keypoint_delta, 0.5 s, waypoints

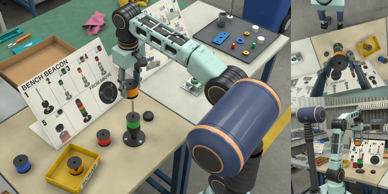R -55 790 839, 0 100 0, -66 0 -75, 54. Base. Camera 1100, 0 71 71, 100 0 0

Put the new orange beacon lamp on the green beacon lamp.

R504524516494499495507500510 B500500500
